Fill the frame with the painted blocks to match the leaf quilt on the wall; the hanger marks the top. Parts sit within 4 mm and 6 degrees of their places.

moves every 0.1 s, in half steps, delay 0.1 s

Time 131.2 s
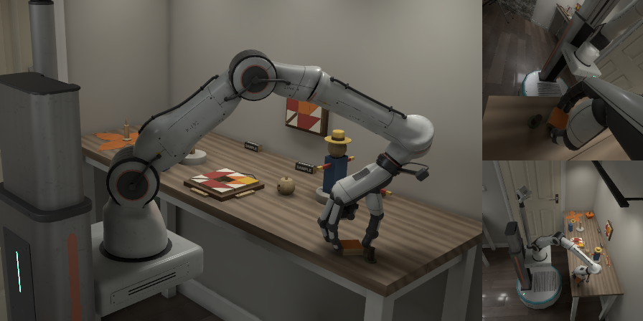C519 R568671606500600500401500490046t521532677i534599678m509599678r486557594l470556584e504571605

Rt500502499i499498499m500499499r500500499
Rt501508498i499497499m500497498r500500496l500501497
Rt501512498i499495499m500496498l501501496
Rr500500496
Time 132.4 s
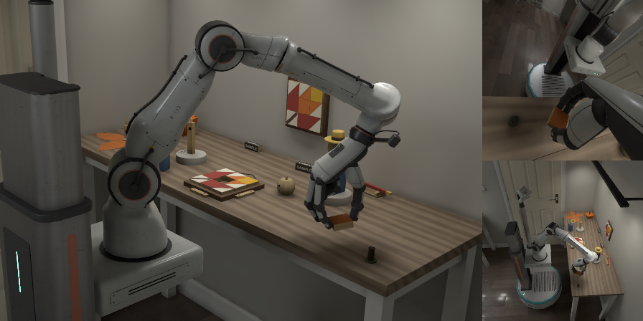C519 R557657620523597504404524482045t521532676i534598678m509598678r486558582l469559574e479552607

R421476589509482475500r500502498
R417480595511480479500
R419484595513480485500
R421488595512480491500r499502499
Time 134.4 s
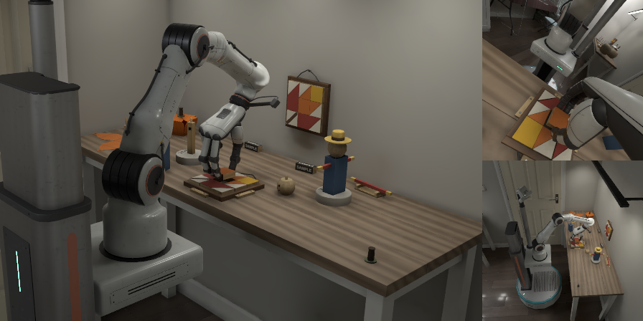C519 R487663709500600500427500431045t521532676i534598678m509598678r485561580l469559572e464563649

hold
hold
R502498498
hold
R504498496
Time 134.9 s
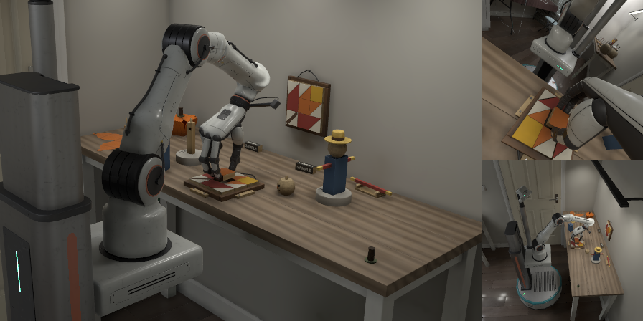C519 R487663709500600501427500431045t521532676i534598678m509598678r485561580l469559572e464562649

R504498496
hold
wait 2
R498500498500498500500t500511498m500495498
R498504498
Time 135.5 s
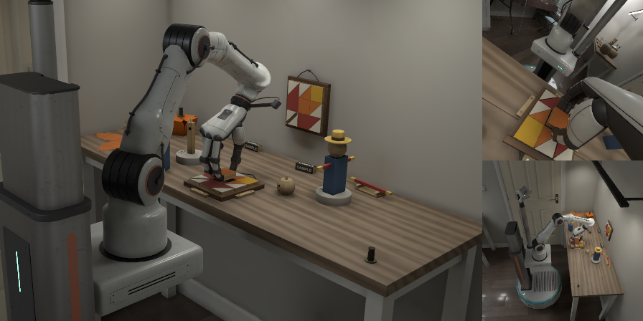C519 R487663709500600501427500431045t521532676i534598678m509598678r485561580l469559572e464562649

R498508498500498500500
R500508496
R500506496
R500506498
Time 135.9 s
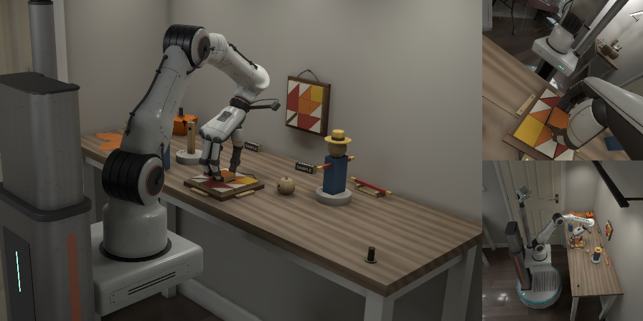C519 R487665709500600500428500430045t521532676i534598678m509598678r485561580l469559572e465563650

R500504498
hold
hold
hold
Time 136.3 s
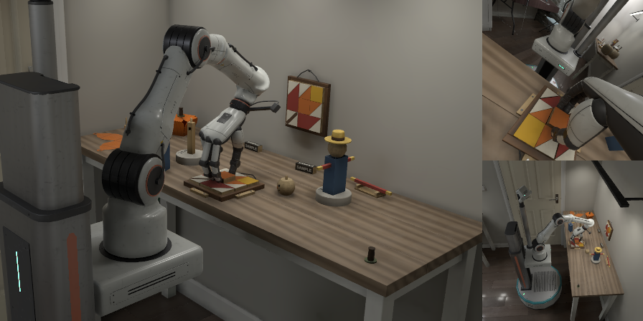C519 R487666709500600500428500430045t521532676i534598678m509598678r485561580l469559572e465563650

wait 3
R498500496t500507499i499496499m500496499
Rt500502500i500499500m500499500
Rt500499500i500501500m500501500
Rt500499500i500502500m500502500
Rt500498500i500503500m500503500
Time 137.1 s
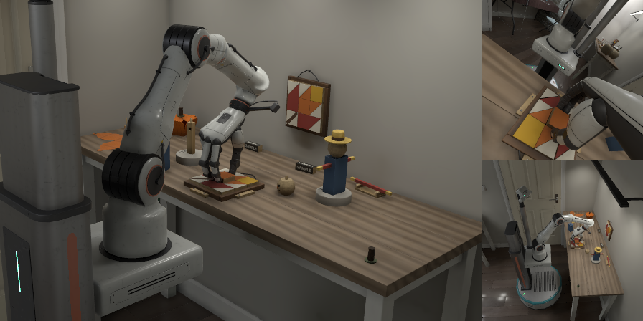C519 R487666709500600500428500430048t521530677i534599678m509599678r485561580l469559572e465563650

Rt500498500i500504500m500503500
Rt500496500i500505500m500504500
Rt500496500i500505500
Rt500496500m500503500
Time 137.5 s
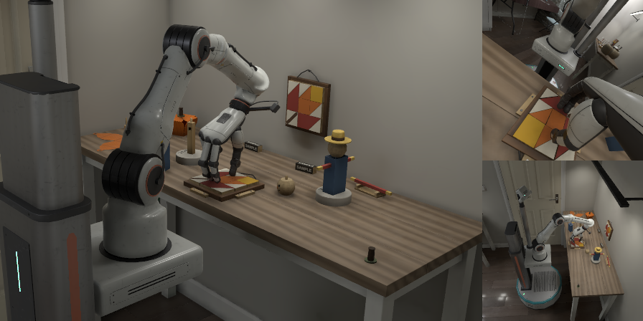C519 R487666709500600500428500430055t521527677i534603678m509603678r485561580l469559572e465563650

Ri500503500r501500500l499500500
Rt500498500
hold
Ri500500501
R500498498r499500500l501500500
Rt501500500
R500494498t500502500m500499500
R500480498t500503500i501499500
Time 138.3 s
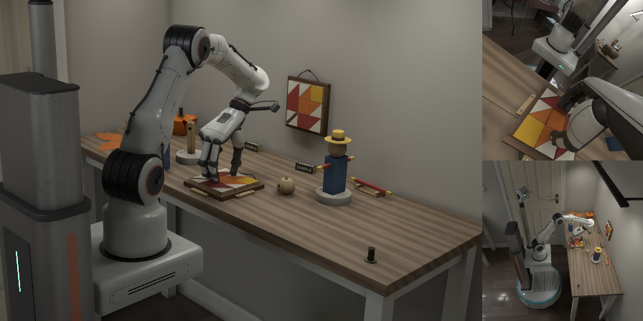C519 R487665709500600500428500430059t521525676i534605679m509605678r486561580l468559572e465563650

R500458496i500500499m500501500r500499502l501499502
R498430492506500498500m500501500r500495505l502496505
R495416484512500495500r500497509l502496506
R488420469520500491500r500499505l501498507
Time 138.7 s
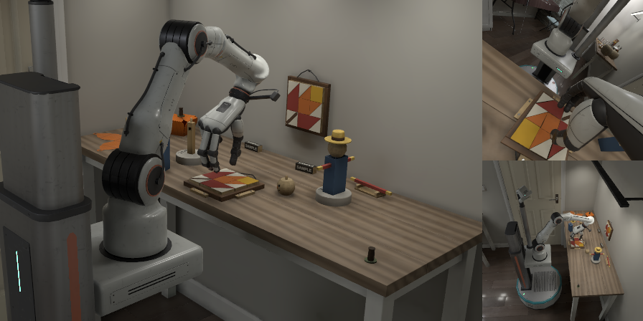C519 R486652707502600505428505430056t521528677i534605678m509605678r486557585l469556577e461557643

R484428459525500487500r500500503l501500505
R479442455529500486500r500500503
R477460453533500486500l501500503
R479476453531500486500r500500503
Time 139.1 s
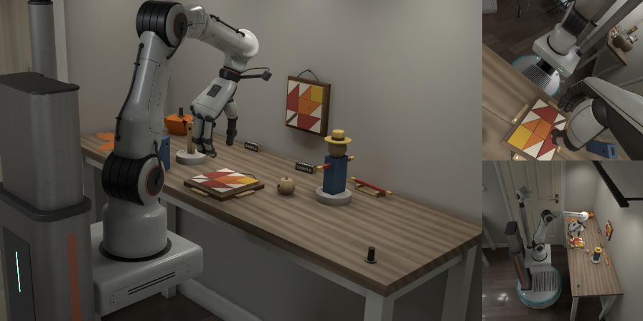C519 R483640700512595528430528434056t521528677i534605678m509605678r486558590l470556582e449545619

R484486461526500491500r500500503l500500503
R488494473518500493500r500500503
R495498486
R500498496
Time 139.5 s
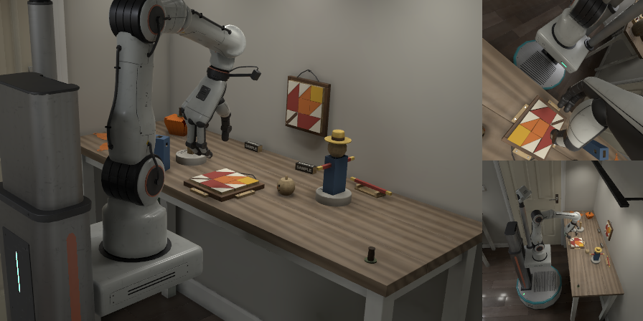C519 R480638694518589541432542439056t521528677i534605678m509605678r486558593l469556585e441542604

hold
hold
hold
hold
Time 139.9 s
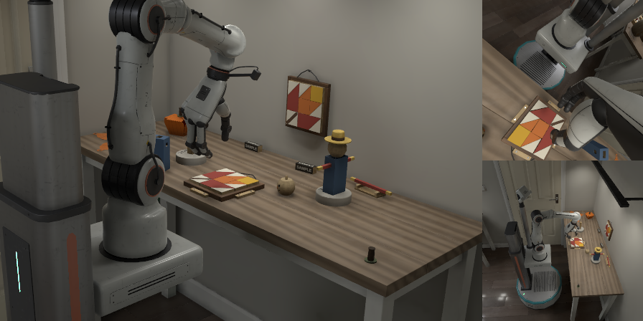C519 R481638695518590540432541439056t521528677i534605678m509605678r486558593l469556585e442542605

hold
hold
hold
hold
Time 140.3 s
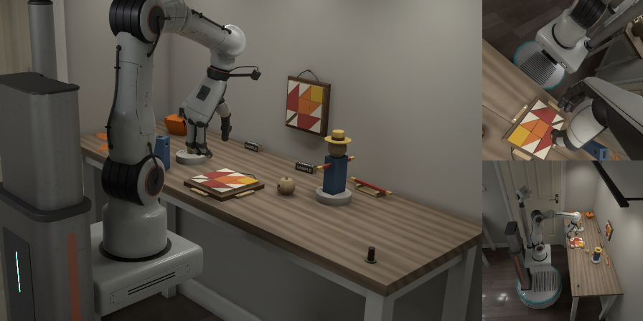C519 R481638695518590540432541439056t521528677i534605678m509605678r486558593l469556585e442542605

hold
hold
hold
hold
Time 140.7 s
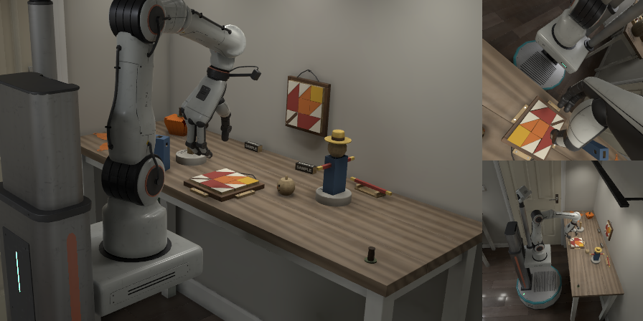C519 R481638695518590540432541439056t521528677i534605678m509605678r486558593l469556585e442542605

done
